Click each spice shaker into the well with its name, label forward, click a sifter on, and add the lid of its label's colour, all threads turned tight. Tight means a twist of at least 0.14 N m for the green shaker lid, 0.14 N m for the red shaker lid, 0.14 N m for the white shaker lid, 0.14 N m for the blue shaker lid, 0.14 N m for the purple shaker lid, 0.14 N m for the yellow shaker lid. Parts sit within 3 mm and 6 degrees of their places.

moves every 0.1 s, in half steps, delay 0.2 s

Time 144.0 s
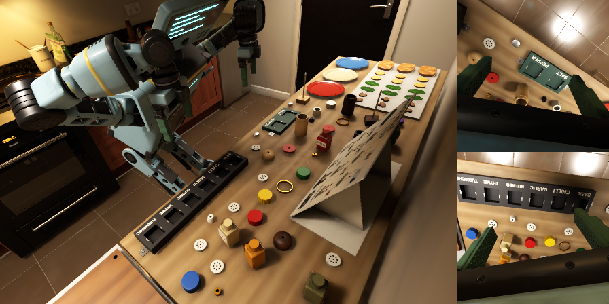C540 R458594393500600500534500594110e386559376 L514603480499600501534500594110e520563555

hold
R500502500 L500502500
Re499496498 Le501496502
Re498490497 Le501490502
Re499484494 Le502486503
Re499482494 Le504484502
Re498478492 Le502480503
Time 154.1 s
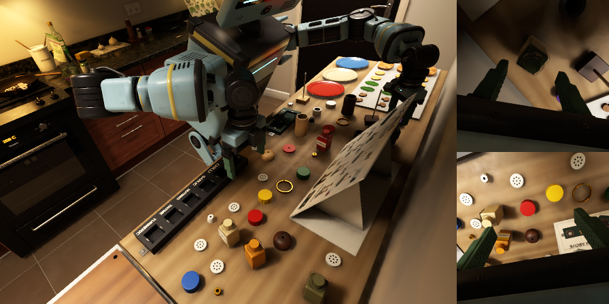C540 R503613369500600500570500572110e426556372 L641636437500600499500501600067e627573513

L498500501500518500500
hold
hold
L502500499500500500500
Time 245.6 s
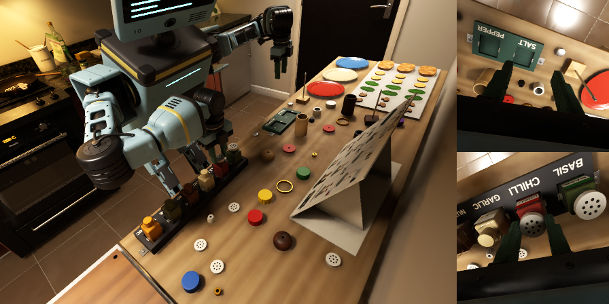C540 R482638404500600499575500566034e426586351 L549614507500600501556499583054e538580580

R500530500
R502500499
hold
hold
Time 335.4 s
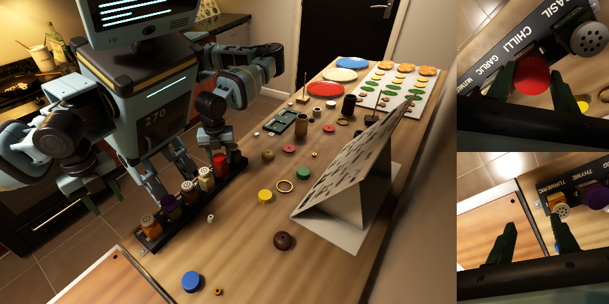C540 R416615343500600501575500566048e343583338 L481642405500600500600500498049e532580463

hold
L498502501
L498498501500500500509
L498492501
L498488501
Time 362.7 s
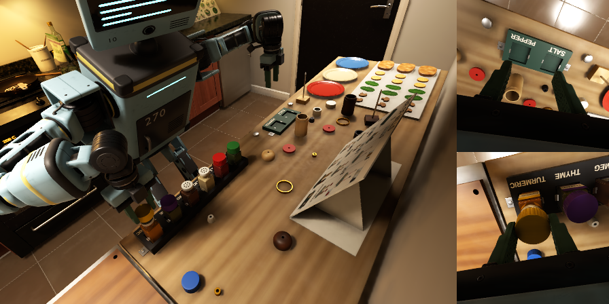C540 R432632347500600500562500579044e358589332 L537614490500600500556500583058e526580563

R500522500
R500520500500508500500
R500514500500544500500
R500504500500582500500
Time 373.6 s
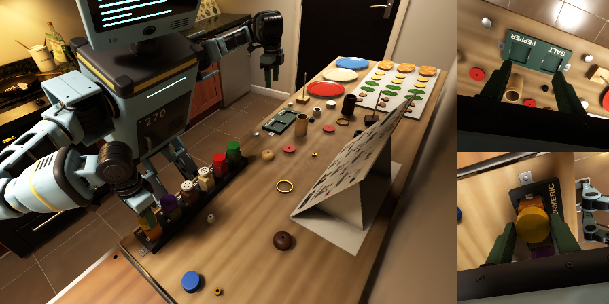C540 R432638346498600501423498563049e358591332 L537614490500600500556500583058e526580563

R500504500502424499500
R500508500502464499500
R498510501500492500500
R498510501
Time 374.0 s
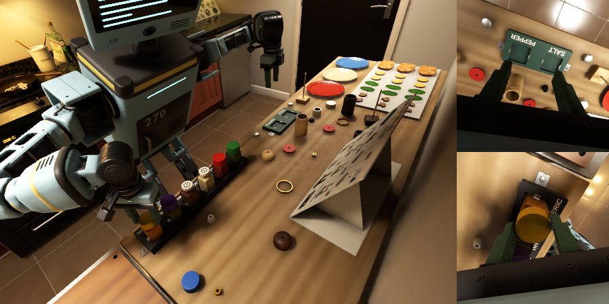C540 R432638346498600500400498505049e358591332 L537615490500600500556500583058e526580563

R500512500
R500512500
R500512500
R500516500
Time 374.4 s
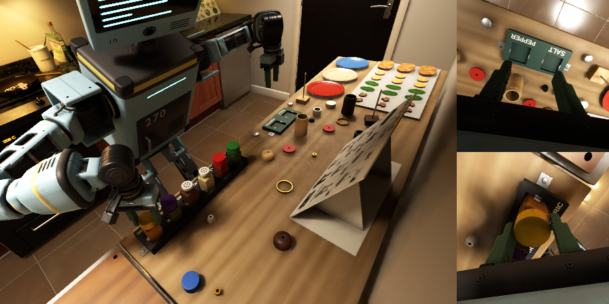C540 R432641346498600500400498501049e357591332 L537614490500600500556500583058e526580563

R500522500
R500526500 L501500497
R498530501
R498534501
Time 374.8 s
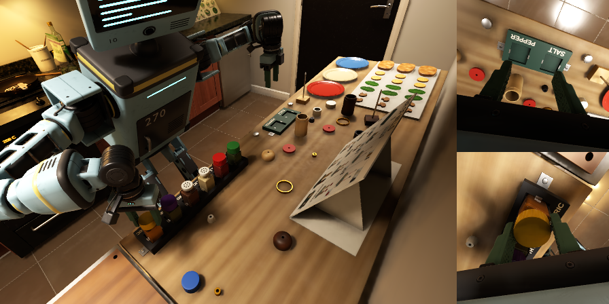C540 R432641346499600500400499501048e357592333 L537614490500600500556500583058e526580563

R498538501
R501502497
hold
hold
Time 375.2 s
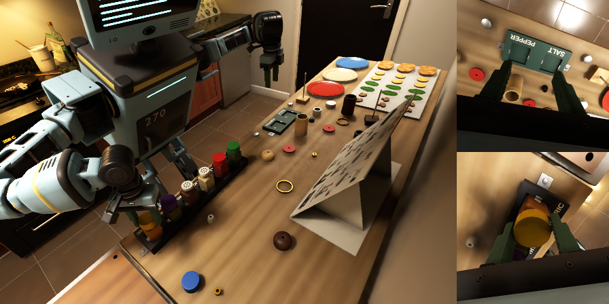C540 R432641346499600499400499501049e357592333 L537615490500600500556500583058e526580563

hold
R499502503500500500500
hold
R498498504501500502509
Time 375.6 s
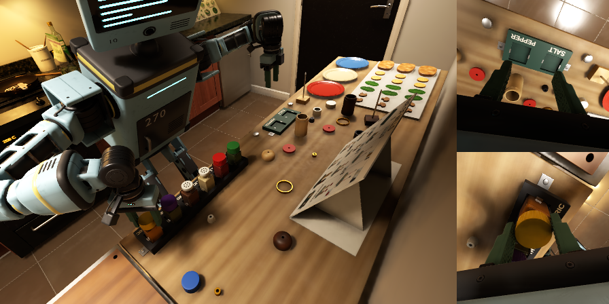C540 R432641346499600500400499501049e357592332 L537614490500600500556500583058e526580563

R498490504
R501488502
hold
hold
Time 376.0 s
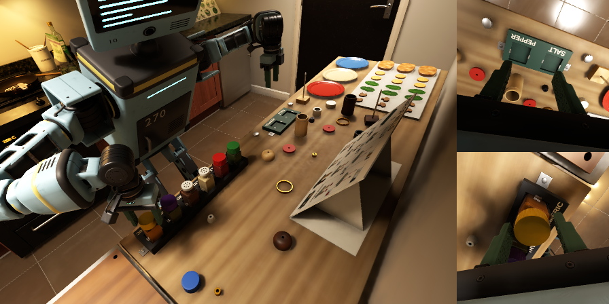C540 R432640346498600500400498501058e357592332 L537614489500600500556500583058e526580563

hold
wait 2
R499480498
R502460496500496500500
R514454484500480500500
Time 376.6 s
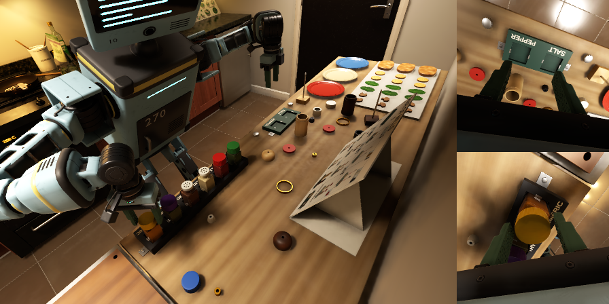C540 R432639346498600501400498501058e358591332 L537614489500600500556500583058e526580563

R530462468500460500503
R549486449499438498500
R563512434499420498500
R565530430499414498500e553510491
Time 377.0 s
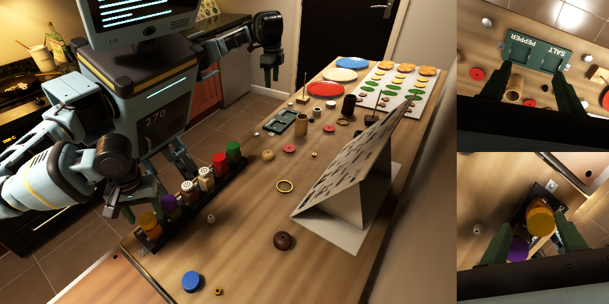C540 R437630341498600500402499479061e361590331 L537614490500600500556500583058e526580563

R567536429499412498503e554508493
R565538430499414498500
R562544432499416498500
R553548442496428498500
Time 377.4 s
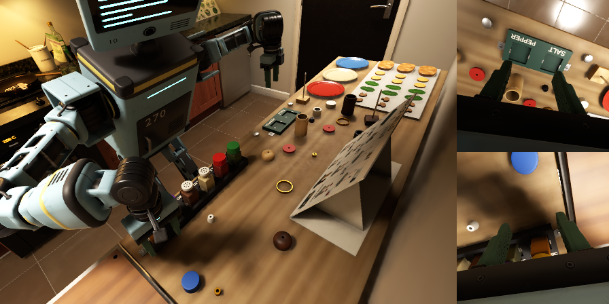C540 R451636326499600501434500424064e373592329 L537614489500600500556500583058e526580563

R542550453496444498500
R528546469499464498500
R514538484499482498500
R506522494
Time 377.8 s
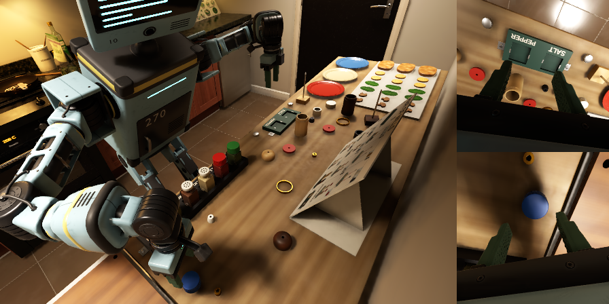C540 R461646314500600501478500403064e385596329 L537614489500600500556500583058e526580563

R502508499
R500500500500500500500
hold
R500502500
R498518501
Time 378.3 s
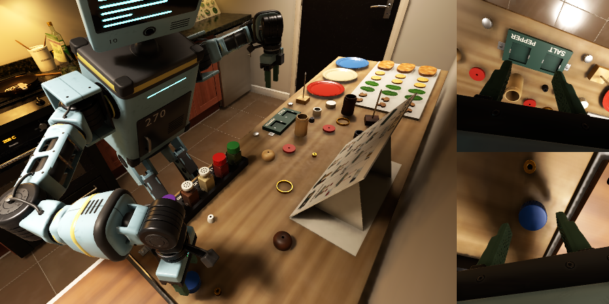C540 R462650313500600500483500402064e386598329 L537614489500600500556500583058e526580563

R497536502
R497544502
R498542501
R500526500
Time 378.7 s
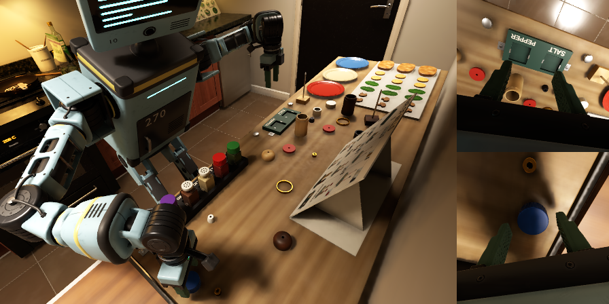C540 R461655314500600500483500402064e386599329 L537614489500600500556500583058e526580563

hold
hold
R500500500500500500471
hold
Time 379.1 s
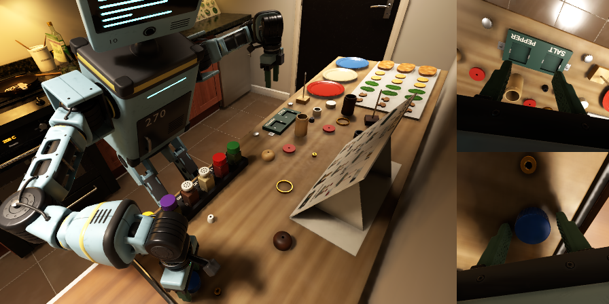C540 R461660313500600500483500402064e386601330 L537614489500600500556500583058e526580563

hold
hold
hold
hold
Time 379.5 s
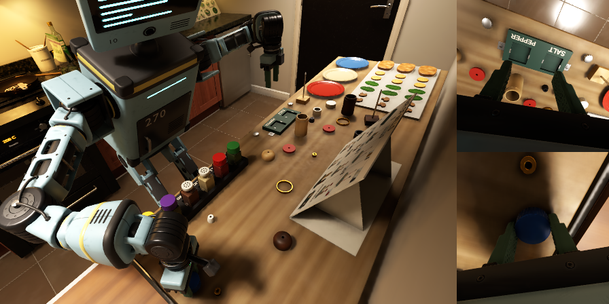C540 R461660313500600500482500402044e386601330 L537614489500600500556500583058e526580563

R501478502500498500500
R499454503500496500500
R498428513500486500500
R497414525498470501500
R495410545498444501500
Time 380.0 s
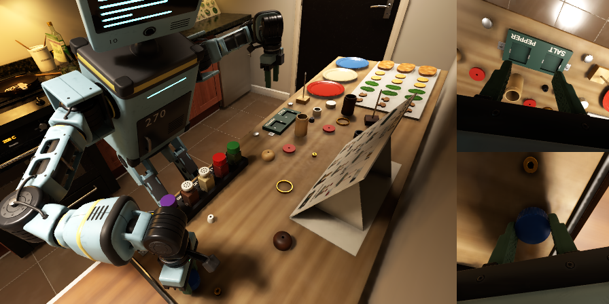C540 R461655314500600500484500401044e386600330 L537614489500600500556500583058e526580563

R491424562501422502500e493466497
R491444573501412502500e496472498
R493462577500408500500
R491476578501404502500
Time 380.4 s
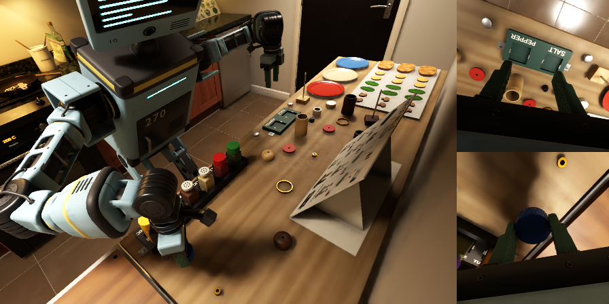C540 R460637323500600500524500403044e384593329 L537614489500600500556500583058e526580563

R491480578501404502500
R491484578500404500500
R491484578500402500500
R491484578501404502500e519490500
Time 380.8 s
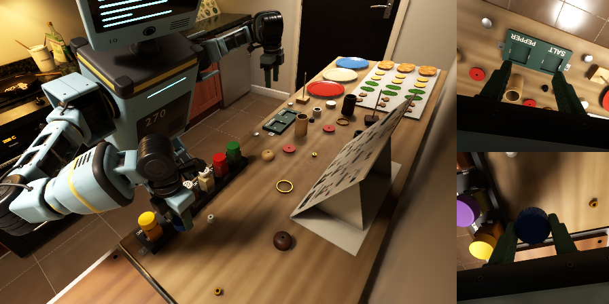C540 R459630340500600500582500442044e385590328 L537614489500600500556500583058e526580563

R491486578499406503500
R491490578500404500500
R492494575500406500500
R492502568501414502500
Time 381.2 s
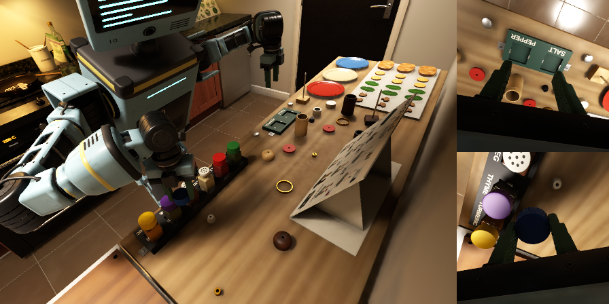C540 R458626357500600499599500512044e388589329 L537614489500600500556500583058e526580563

R493510558501428502500
R496520540500452500500
R499524522500474500500
R498516508502488499500
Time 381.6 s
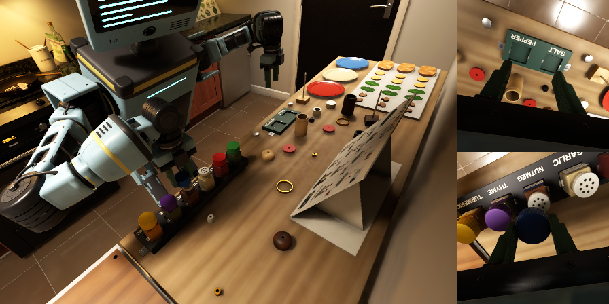C540 R456627372500600500572501570044e395590329 L537614490500600500556500583058e526580563

R498506501
Re497492499
hold
hold
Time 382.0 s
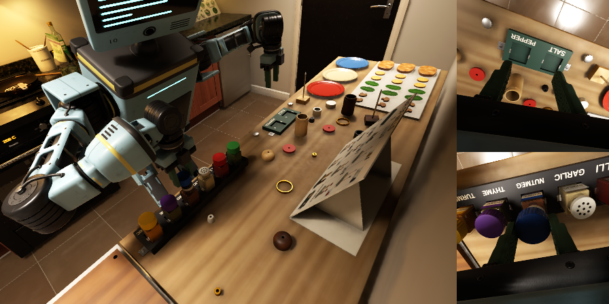C540 R456630375500600500562500578044e396593330 L537614489500600500556500583058e526580563

R504508500499500503508
R505518501
R505522501
R504522500
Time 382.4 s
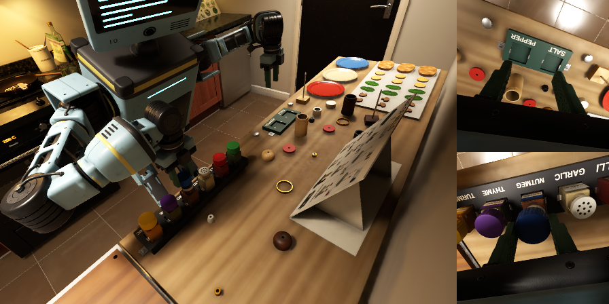C540 R456631375499600500563501578044e397592330 L537614489500600500556500583058e526580563

R502520499
R500518500
R500516500
R500516500500508500500
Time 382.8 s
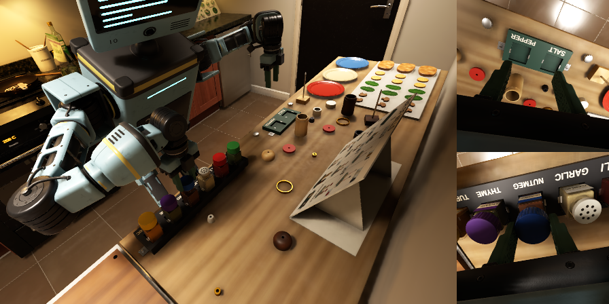C540 R457636375499600500563501578044e397594330 L537614489500600500556500583058e526580563

R500510500500546500500
R500504500500588500500
R500504500500608500500
R500504500498612501500e500500500
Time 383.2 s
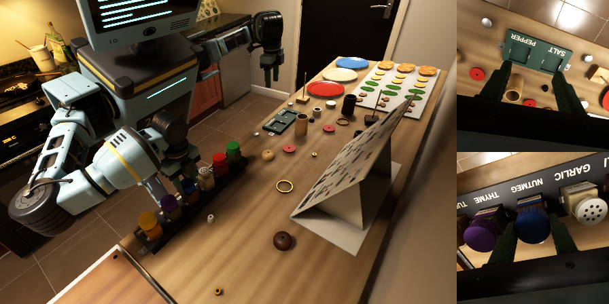C540 R457638375499600500573501568044e397596330 L537614490500600500556500583058e526580563

R500502500498612501500
R500502500500612500500
R502502499500612500500
R502502499498612501500
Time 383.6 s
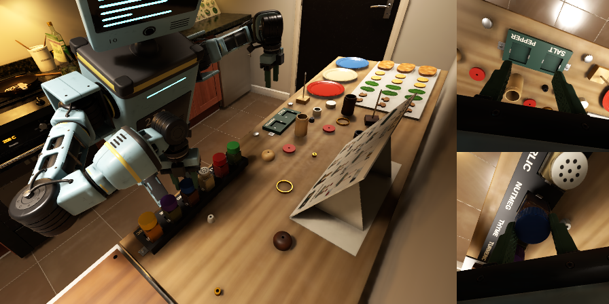C540 R457638375499600499600501493044e397596330 L537614489500600500556500583058e526580563

R502502499498612501500e503498501
R500502500499612498500
R502502499499610498500
R502502499498610501500
